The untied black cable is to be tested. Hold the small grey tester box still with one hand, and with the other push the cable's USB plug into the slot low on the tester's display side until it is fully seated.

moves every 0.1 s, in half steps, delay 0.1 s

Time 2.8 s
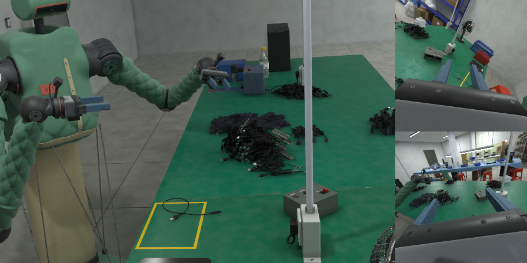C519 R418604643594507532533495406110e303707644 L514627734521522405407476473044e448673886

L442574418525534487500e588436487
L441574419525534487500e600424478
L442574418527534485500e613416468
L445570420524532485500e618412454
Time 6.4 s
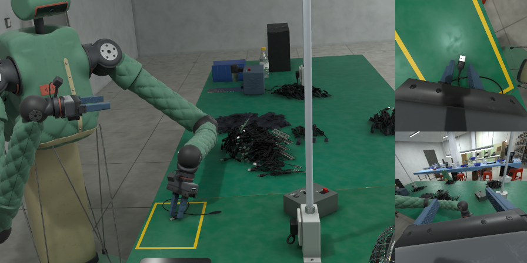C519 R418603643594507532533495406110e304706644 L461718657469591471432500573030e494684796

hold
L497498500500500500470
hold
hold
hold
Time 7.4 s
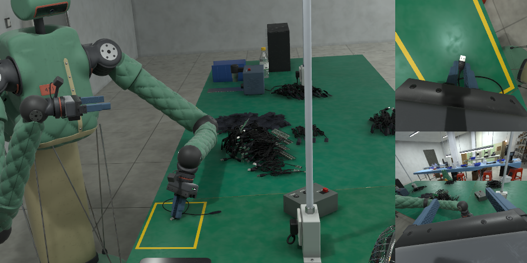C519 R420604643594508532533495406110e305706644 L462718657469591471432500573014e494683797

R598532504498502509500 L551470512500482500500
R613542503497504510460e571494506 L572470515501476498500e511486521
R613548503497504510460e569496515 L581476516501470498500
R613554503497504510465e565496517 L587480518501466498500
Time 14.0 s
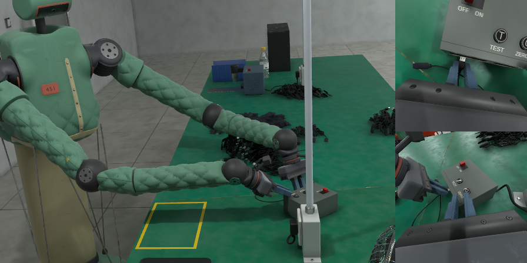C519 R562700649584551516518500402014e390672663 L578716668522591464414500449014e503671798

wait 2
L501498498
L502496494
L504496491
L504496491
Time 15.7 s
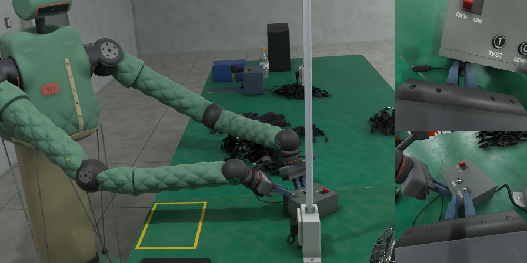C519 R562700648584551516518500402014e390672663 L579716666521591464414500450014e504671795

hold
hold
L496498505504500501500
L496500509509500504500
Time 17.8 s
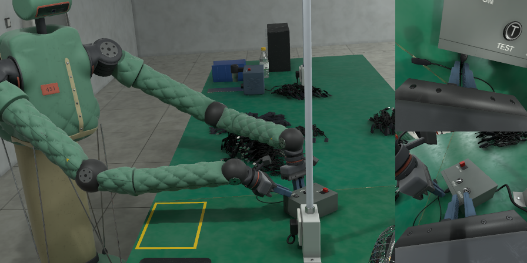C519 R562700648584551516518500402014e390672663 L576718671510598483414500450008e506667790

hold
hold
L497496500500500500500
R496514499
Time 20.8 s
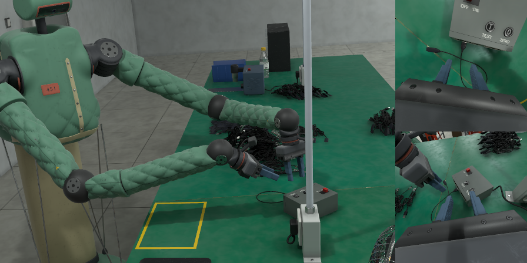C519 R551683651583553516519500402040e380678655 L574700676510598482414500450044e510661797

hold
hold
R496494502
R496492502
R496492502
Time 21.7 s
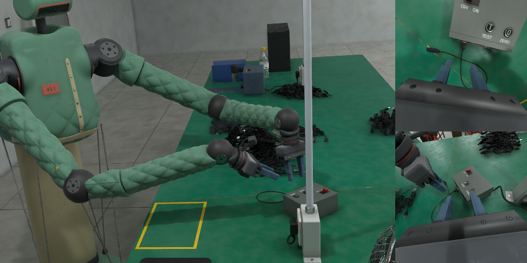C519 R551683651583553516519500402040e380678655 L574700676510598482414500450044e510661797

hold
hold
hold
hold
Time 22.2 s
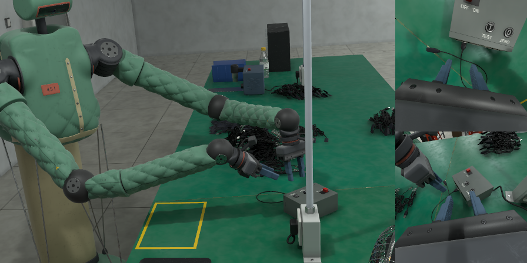C519 R551683652583553516519500402040e380678655 L574700676510598482414500450044e510661797

done
